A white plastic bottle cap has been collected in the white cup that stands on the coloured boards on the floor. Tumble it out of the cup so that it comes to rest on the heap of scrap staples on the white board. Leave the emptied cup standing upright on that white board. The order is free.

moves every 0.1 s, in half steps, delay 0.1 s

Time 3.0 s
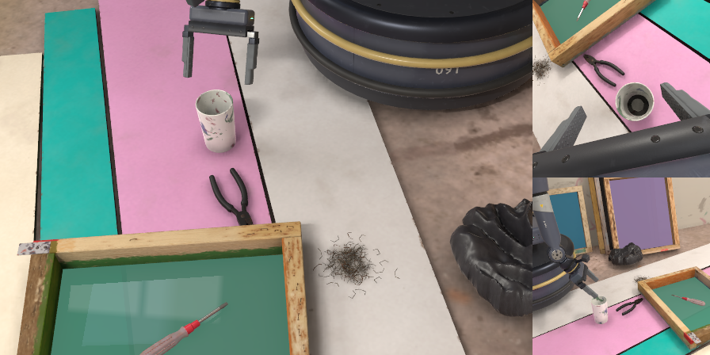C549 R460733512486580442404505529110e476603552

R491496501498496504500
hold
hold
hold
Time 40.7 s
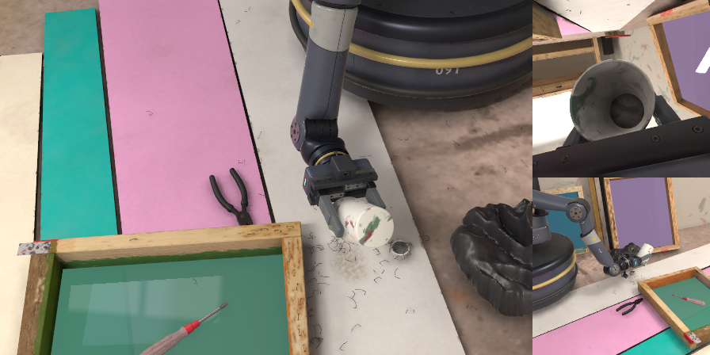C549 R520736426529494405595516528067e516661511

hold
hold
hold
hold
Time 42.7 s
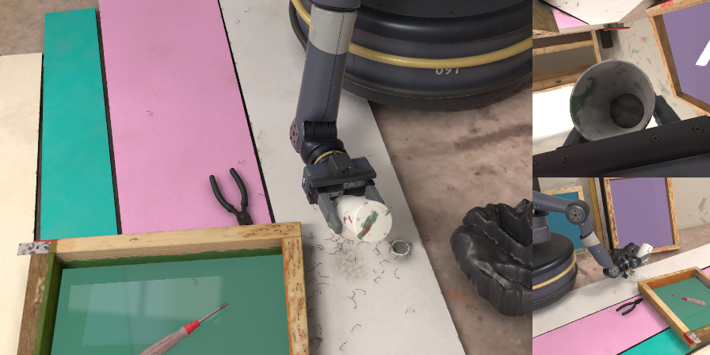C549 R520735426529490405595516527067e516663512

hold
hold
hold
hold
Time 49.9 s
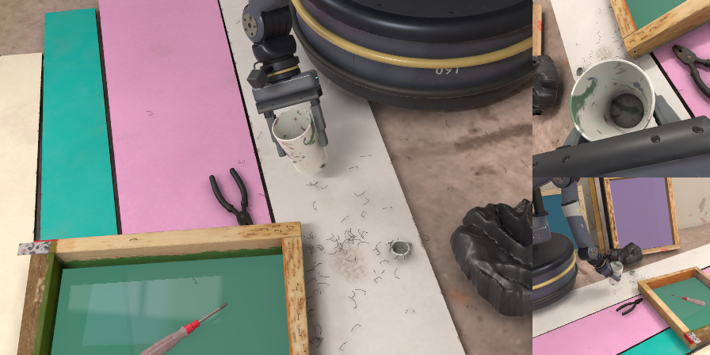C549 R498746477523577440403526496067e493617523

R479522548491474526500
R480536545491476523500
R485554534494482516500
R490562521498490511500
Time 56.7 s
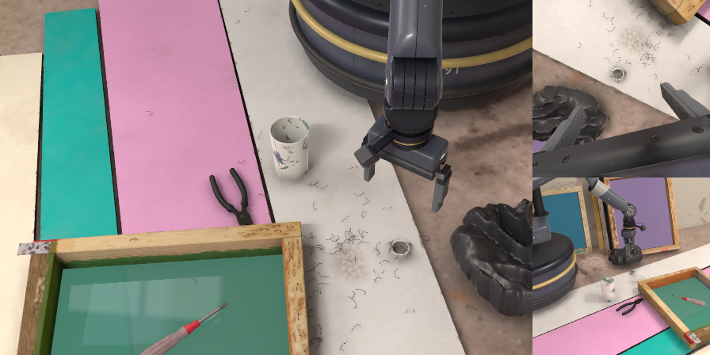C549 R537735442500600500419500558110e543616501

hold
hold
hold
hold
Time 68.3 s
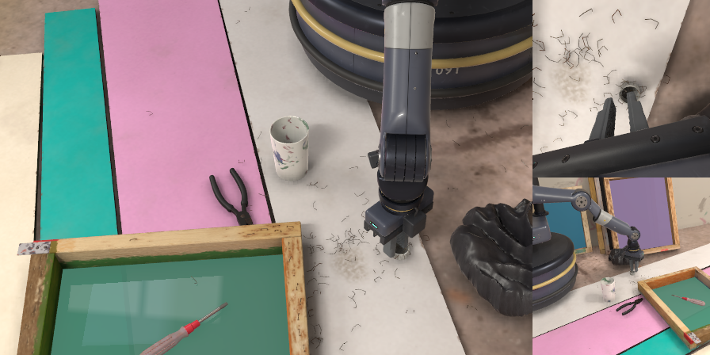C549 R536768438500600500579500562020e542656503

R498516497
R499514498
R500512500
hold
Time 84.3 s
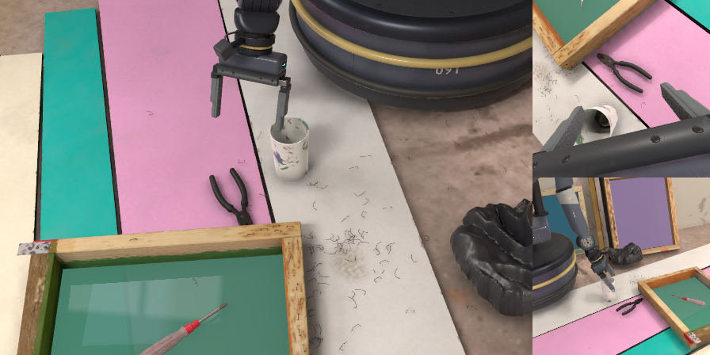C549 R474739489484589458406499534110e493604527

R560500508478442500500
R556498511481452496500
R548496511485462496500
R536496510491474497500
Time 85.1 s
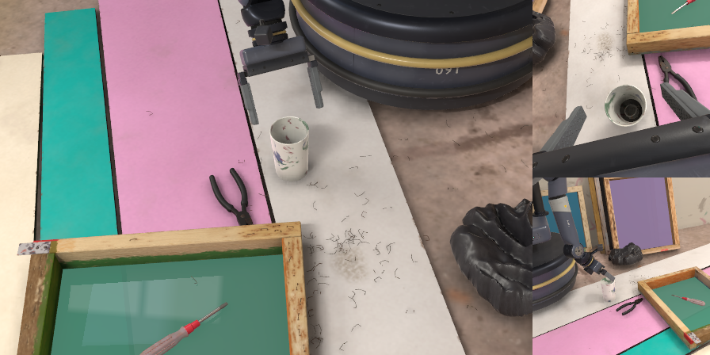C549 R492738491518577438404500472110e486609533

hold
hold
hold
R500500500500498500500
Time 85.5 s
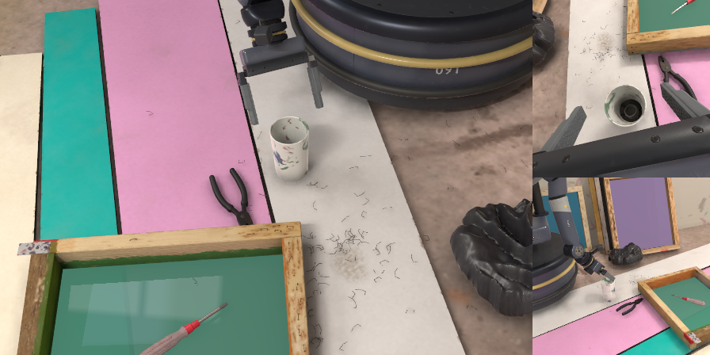C549 R492738491518577438404500472110e486609533

hold
hold
hold
hold
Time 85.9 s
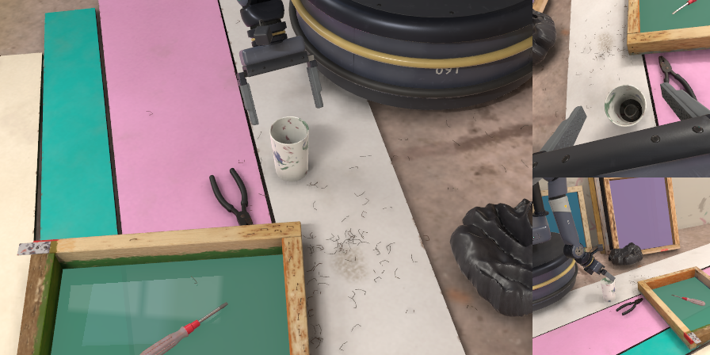C549 R492738491519577439404500471110e486609533

R501526494
R502552489500500500493
R505570489
R503574493500500500493
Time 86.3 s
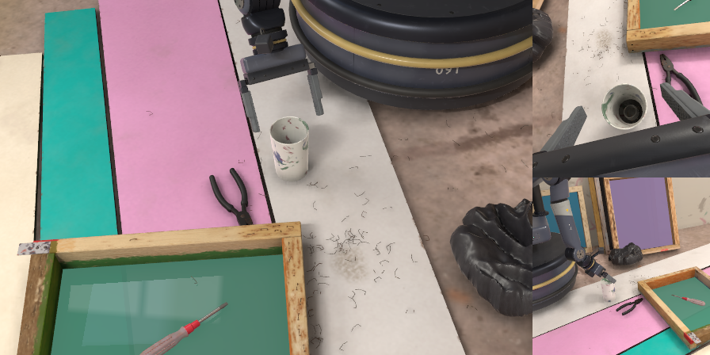C549 R492744490519577439404500471105e486615531

R502572496
R501560497500502500493
R500546500
R500534500
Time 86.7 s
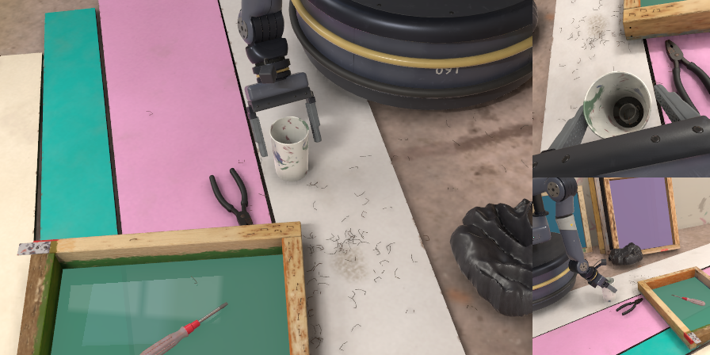C549 R493759489519577439404500471091e485630529

R500520500
R500506500
hold
R498498501500500500493
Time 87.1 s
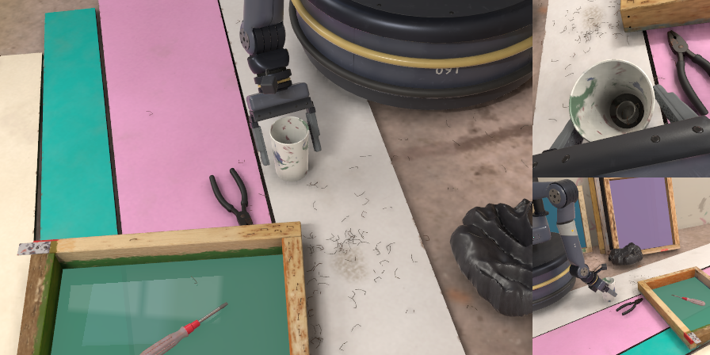C549 R493764489518577439404500471091e485634529

R500500500
hold
hold
hold
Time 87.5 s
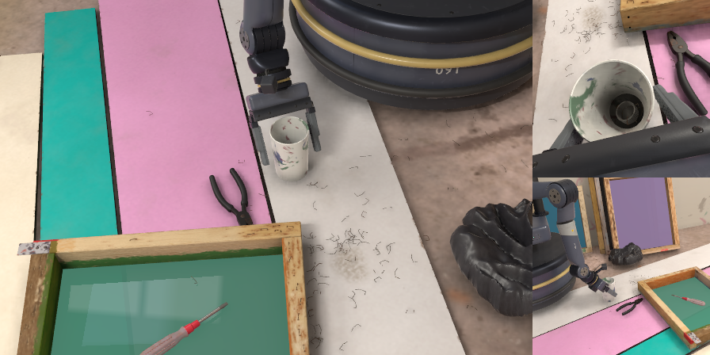C549 R493764489518577439404500471091e485634529

R500500500500500500493
hold
R500500500500500500493
hold
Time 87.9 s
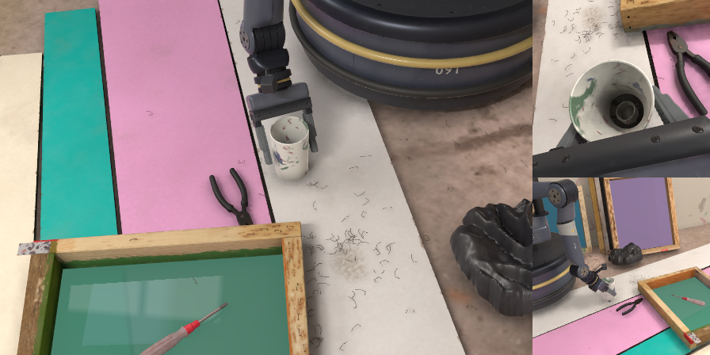C549 R493764489518577439404500471079e485634529

R500500500500500500493
hold
R500500500500500500493
hold
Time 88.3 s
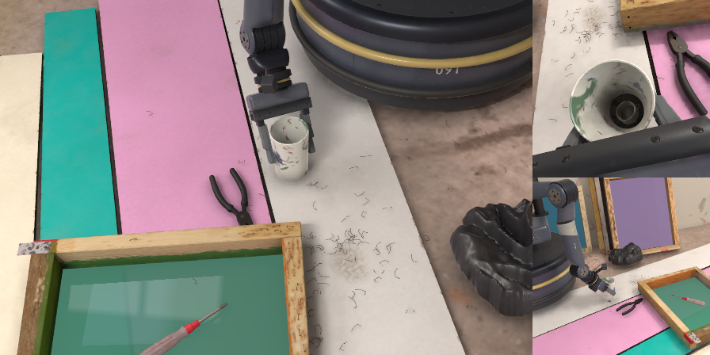C549 R493764489518577439404500471067e485634529

R500500500500500500493
R500500500500500500504
hold
hold
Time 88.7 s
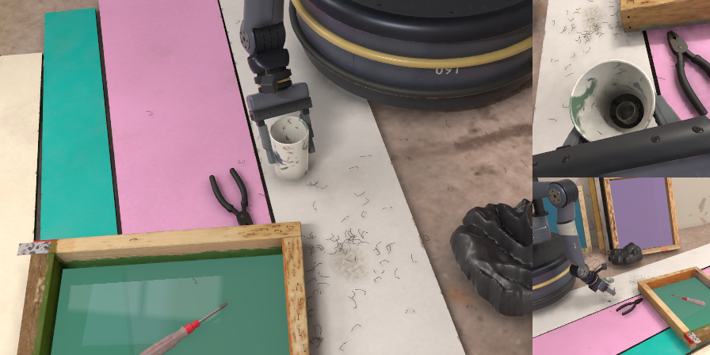C549 R493764489518577439404500471067e485634529

hold
hold
hold
hold
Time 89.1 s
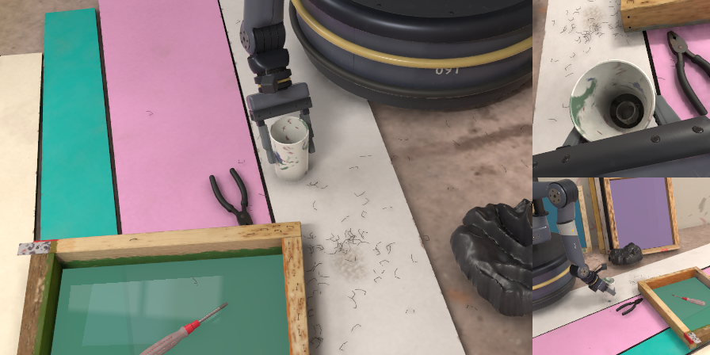C549 R493764489518577439404500471067e485634529

hold
hold
hold
hold
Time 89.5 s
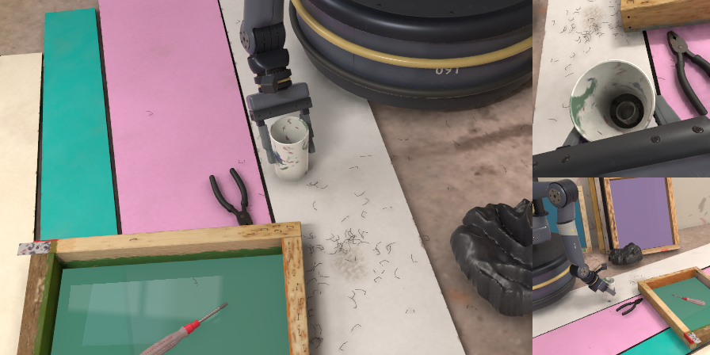C549 R493764489518577439404500471067e485634529

hold
R501468494
R504436488
R512418471
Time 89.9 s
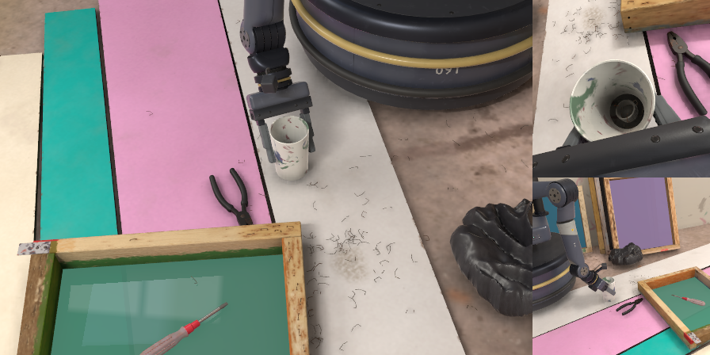C549 R493763489518577439404500471067e485632528

R521420452499500498500
R527428433499502498500
R531442424
R534454414500504500500
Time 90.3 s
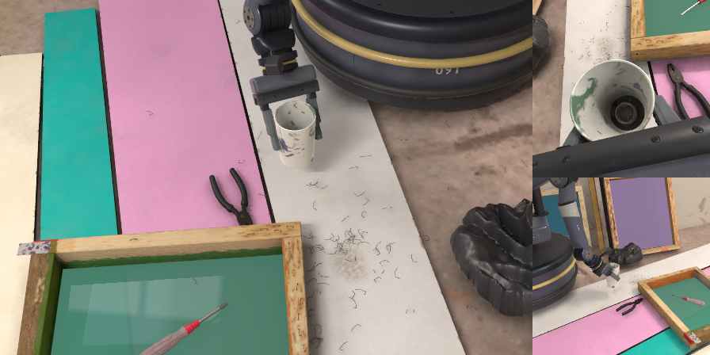C549 R497744479518577438404500472067e493615524

R538466409
R539478404498504501500
R538490407
R539502404500504500500
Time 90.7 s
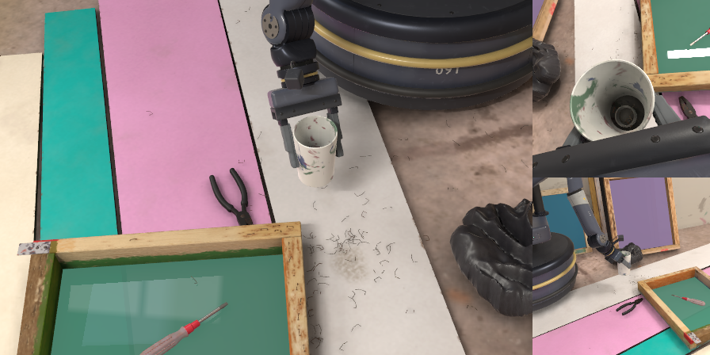C549 R505737459516577438403500475067e507610515

R539512404500504500500
R539522404499504498500
R536534411499508496500
R532546418501516490500
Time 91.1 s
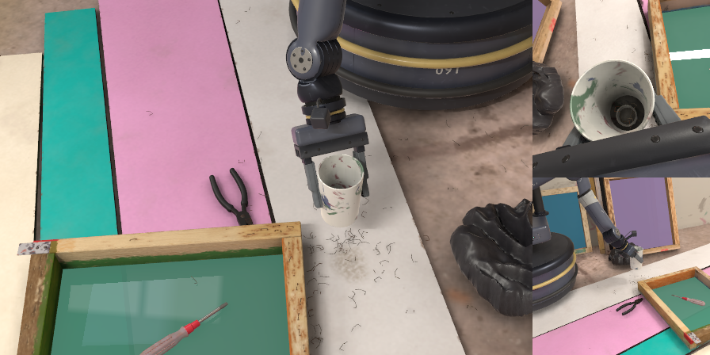C549 R513738441515577438403500477067e518617508

R529552428503522483500
R523552441503526479500
R517546457503530476500
R506530477506538469500
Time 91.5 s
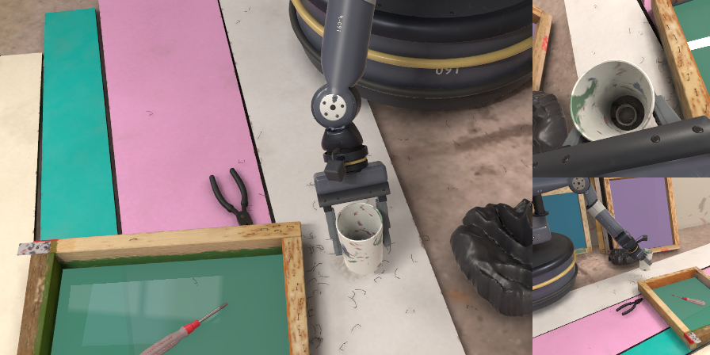C549 R521749423514577437401512492067e525633503

R500510493508548461500
R497500499510560450500
R499500503513568443500
R498500501513570441500
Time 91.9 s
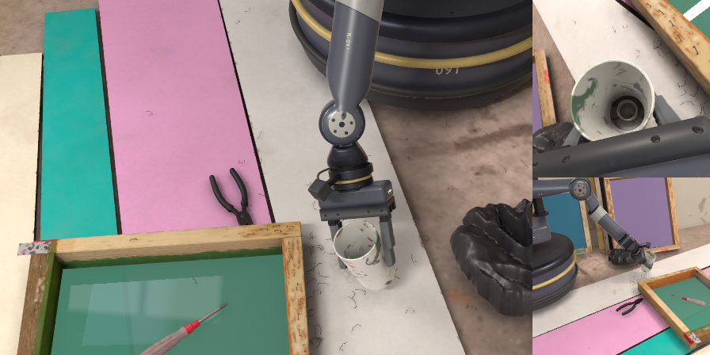C549 R522753420514576437412539527067e527639503

R500498500513568443500
R500498500511562449500
R501500502510552457500
R500500500506530477500
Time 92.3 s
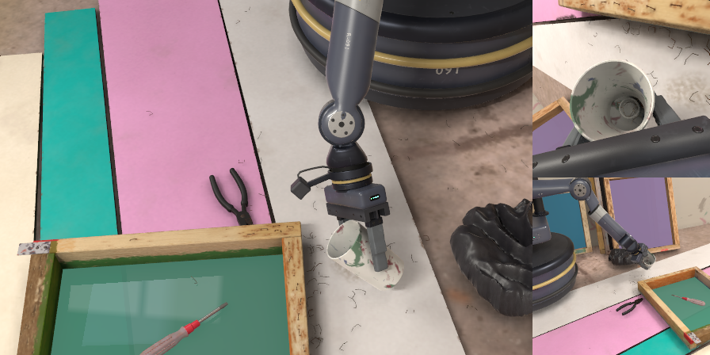C549 R522753420514577437459562566067e526639503

hold
R500498500499502498500
hold
hold
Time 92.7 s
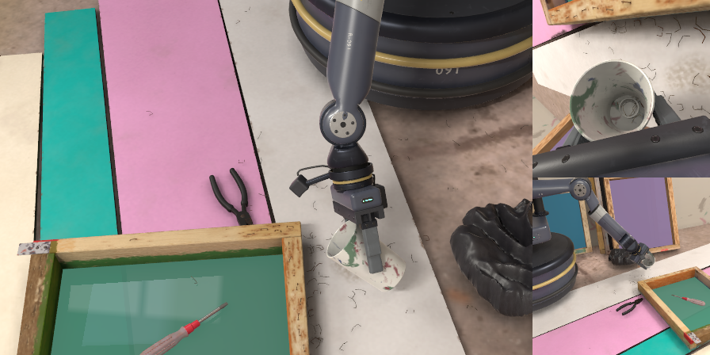C549 R522753420514577437475564573067e527639503

hold
hold
hold
hold
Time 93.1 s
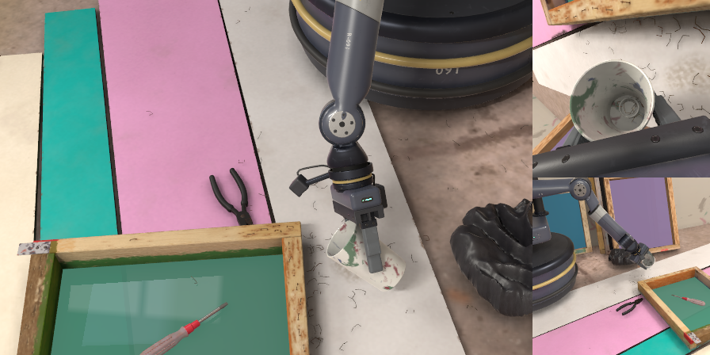C549 R522753420514576437475564572067e527639503

hold
hold
hold
hold
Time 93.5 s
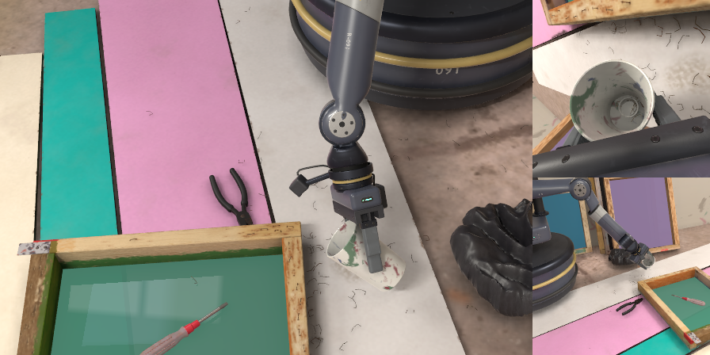C549 R522753420514576437475564572067e527639503

hold
hold
hold
hold
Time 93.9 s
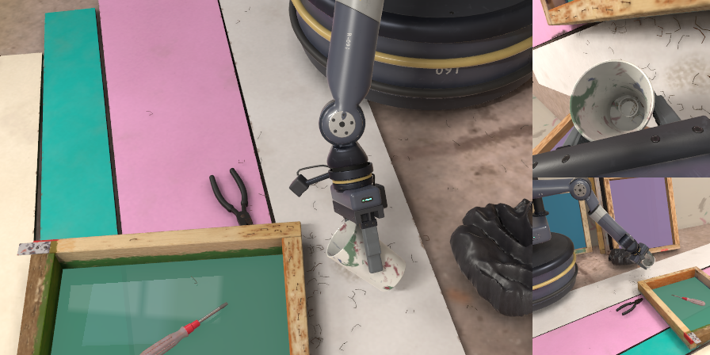C549 R522753420514576437475564572067e527639503

hold
hold
hold
hold
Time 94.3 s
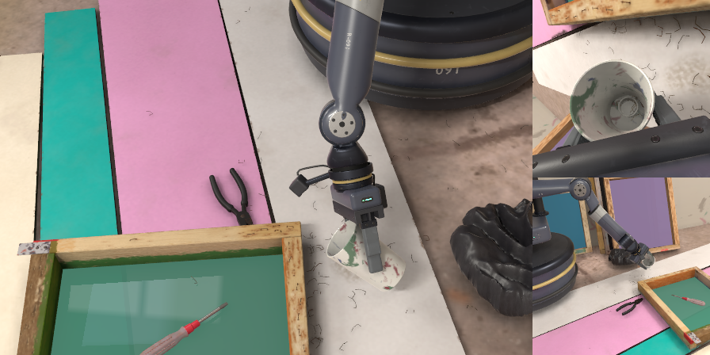C549 R522753420514576437475564572067e527639503

hold
hold
hold
hold
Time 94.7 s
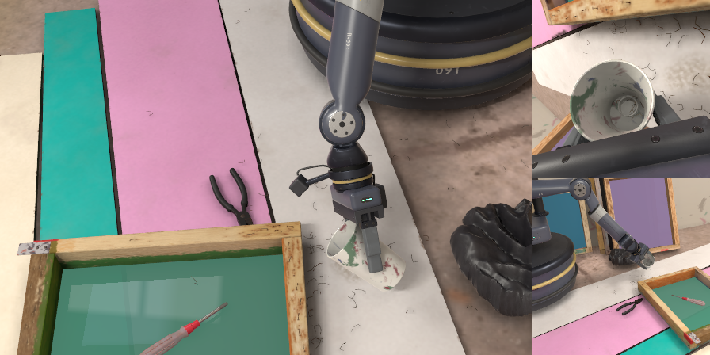C549 R522753420514576437475564572067e527639503

hold
hold
hold
hold
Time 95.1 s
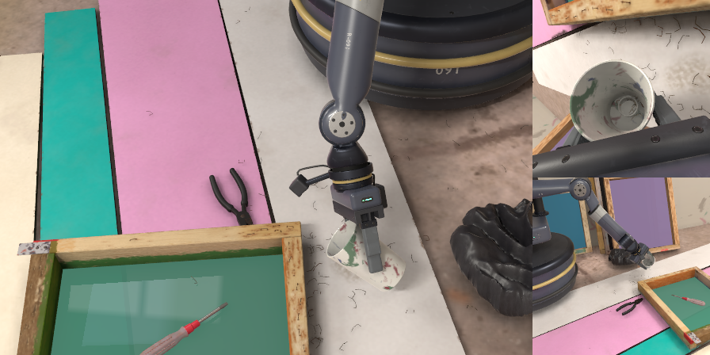C549 R522753420514576437475564572067e527639503

hold
hold
hold
hold
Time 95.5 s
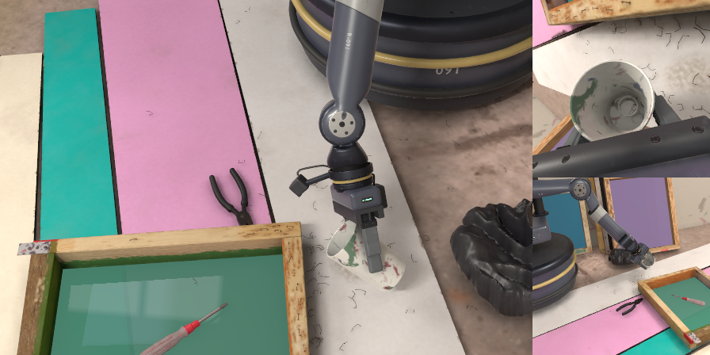C549 R522753420514576437475564572067e527639503

hold
hold
hold
R500500500504518485500
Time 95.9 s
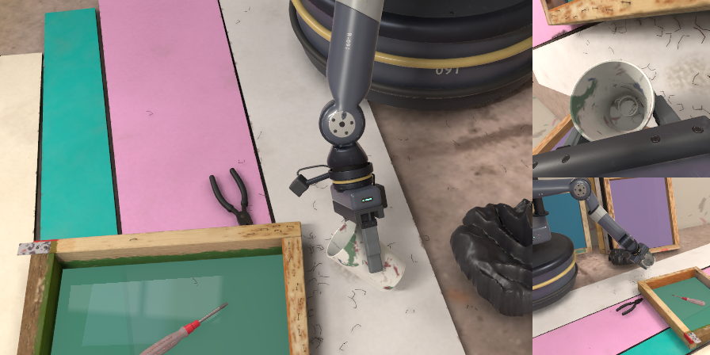C549 R522753420514576437475564572067e527639503

R500500500506536469500
R500498500508550458500
R498498501509556453500
R498498501511560452500
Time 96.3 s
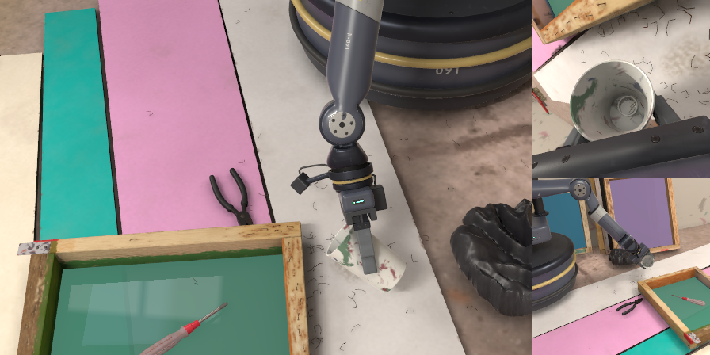C549 R522753420514577437505563578067e527639503

R500500500511560452500
R502500499510560450500
R500500500510558450500
R498498501509552456500
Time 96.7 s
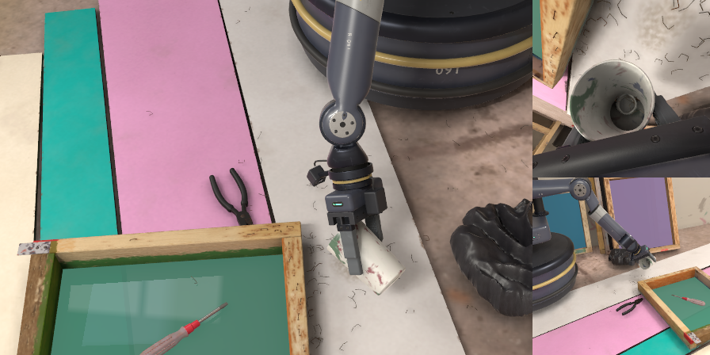C549 R522753420514577437559544567067e527639503

R500500500507542464500
R503512501494524473500
R504526499479508483500
R503530498472502487500
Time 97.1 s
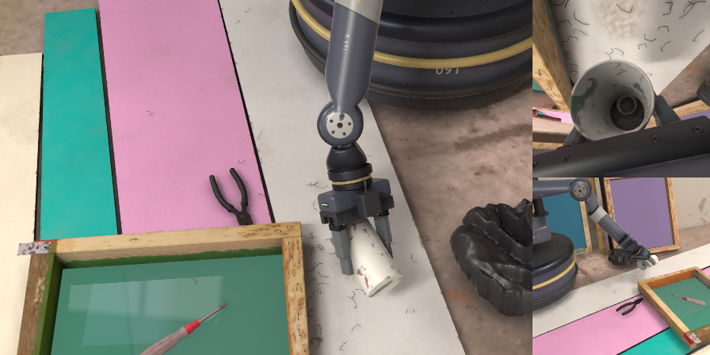C549 R522754420515576436585523547067e526641503

R502528496469500487500
R499524496472500487500
R499520498476500490500
R500508500480500492500
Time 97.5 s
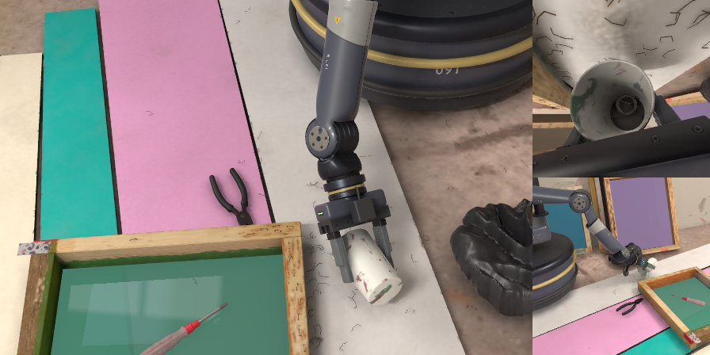C549 R523760419521560423588522541067e523654506

R498498504484500494500
R498492504487500495500
R498492504488500493500
R499494503489500495500
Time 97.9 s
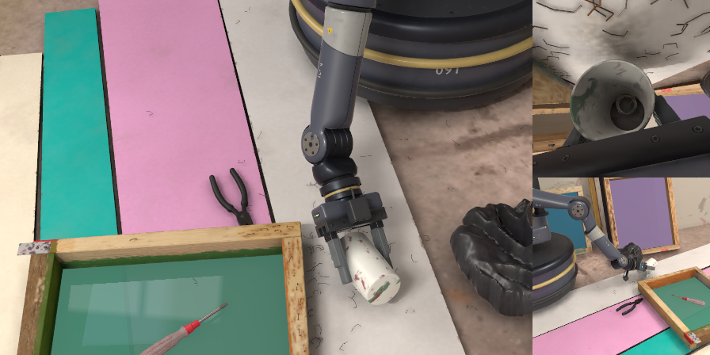C549 R523761420524546415590522538067e522660509

R499496503492500496500
R499496503492500496500
R497496502493500497500
R498498501496500498500
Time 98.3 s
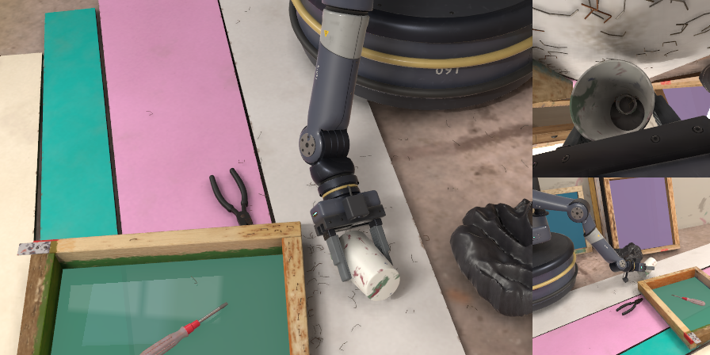C549 R522760420526540412591522536067e521663510

hold
R501500502
hold
hold
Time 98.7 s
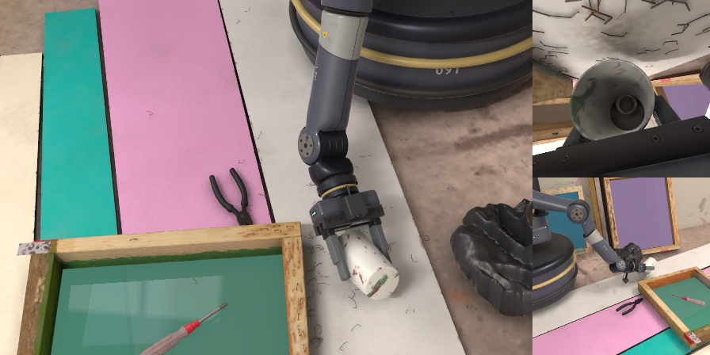C549 R522760420526538411591521536067e521663510

hold
hold
hold
hold
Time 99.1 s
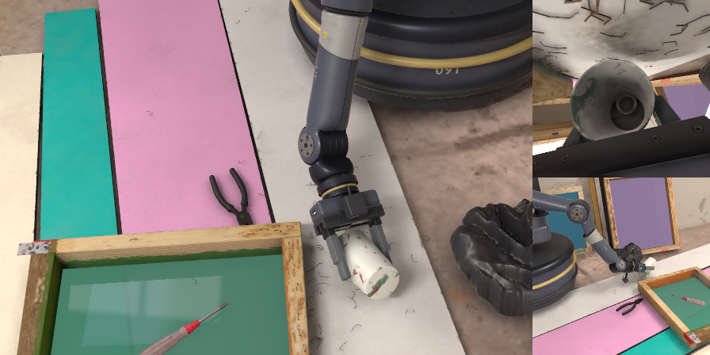C549 R522760421526538411591521536067e521663510

hold
hold
hold
hold
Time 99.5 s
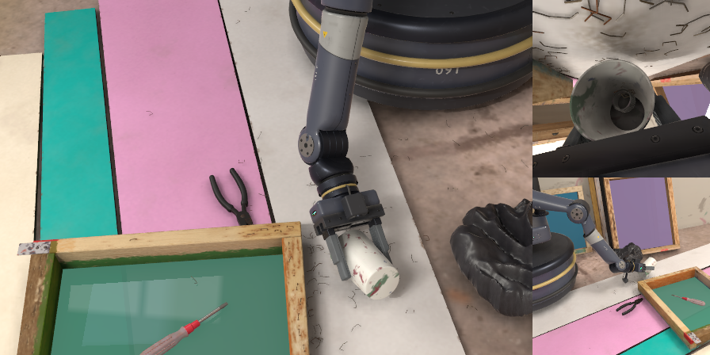C549 R522760421526538411591521536067e521663510

hold
hold
hold
hold
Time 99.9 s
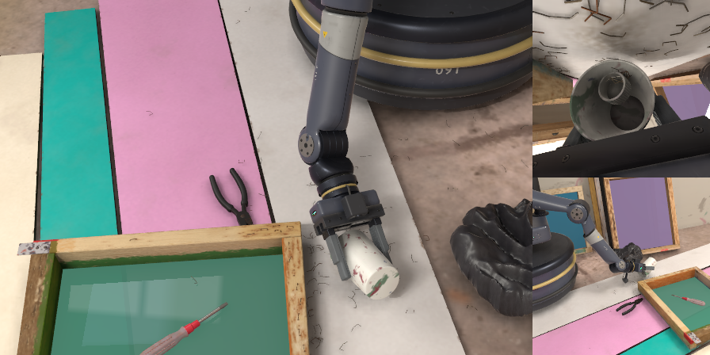C549 R522760421526538411591521536067e521663510

hold
hold
hold
hold
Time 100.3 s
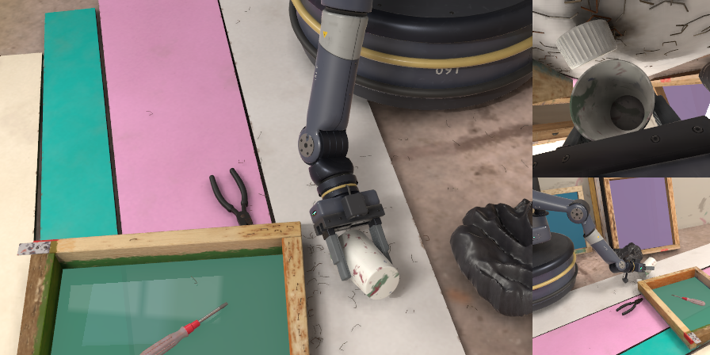C549 R522760421526538411591521536067e521663510

hold
hold
hold
hold
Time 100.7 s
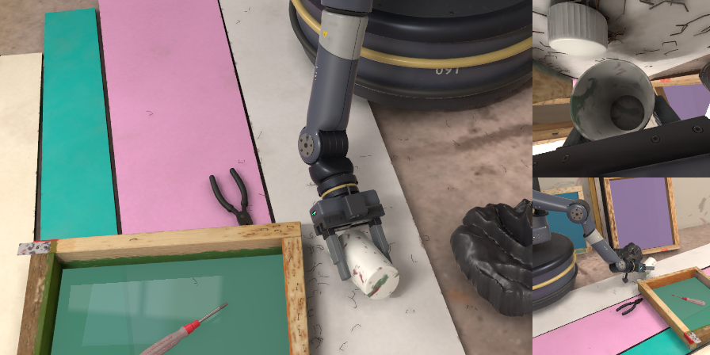C549 R522760421526538411591521536067e521663510

hold
hold
hold
hold
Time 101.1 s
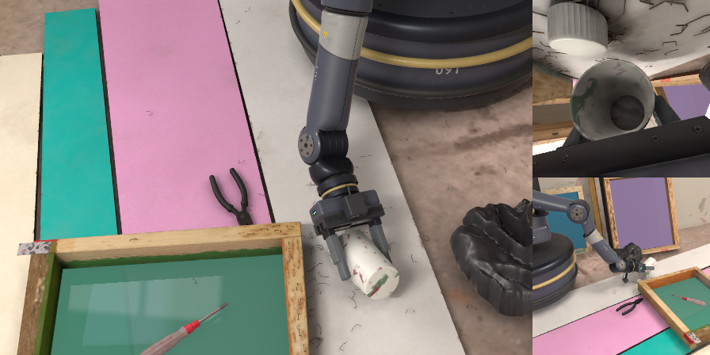C549 R522760421526538411591521536067e521663510

hold
hold
hold
hold
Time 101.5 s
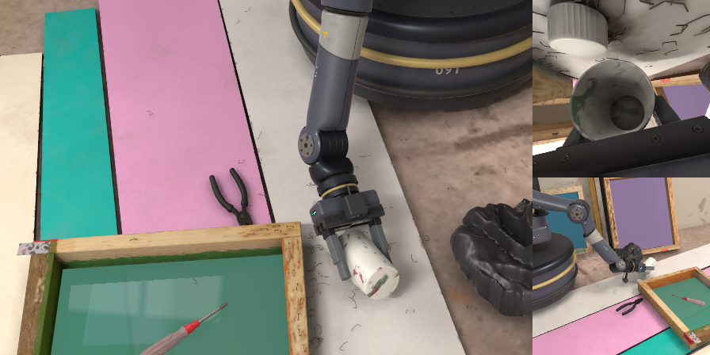C549 R522760421526538411591521536067e521663510

hold
hold
hold
hold
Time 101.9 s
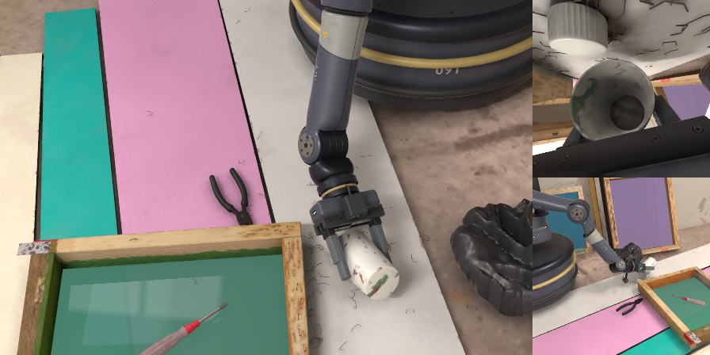C549 R522760421526538411591521536067e521663510

hold
hold
hold
hold
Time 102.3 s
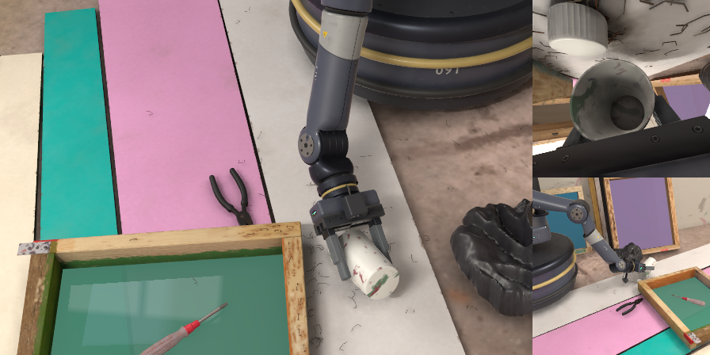C549 R522760421526538411591521536067e521663510

hold
hold
hold
hold
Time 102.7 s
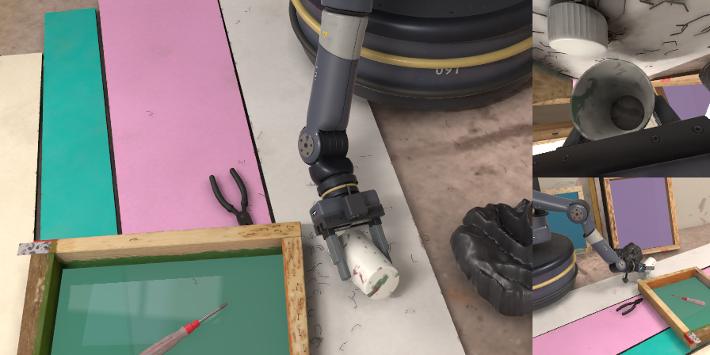C549 R522760421526538411591521536067e521663510

hold
hold
hold
hold
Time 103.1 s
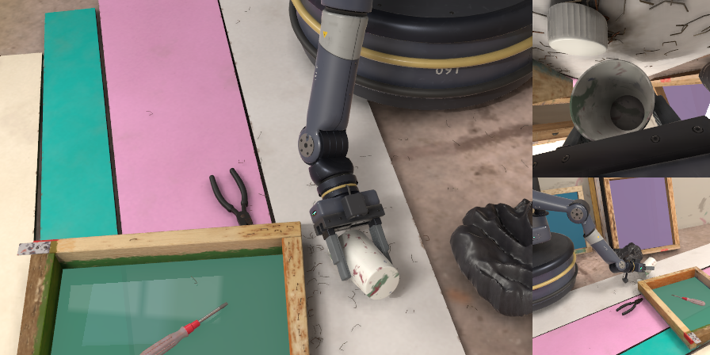C549 R522760421526538411591521536067e521663510

hold
hold
hold
hold
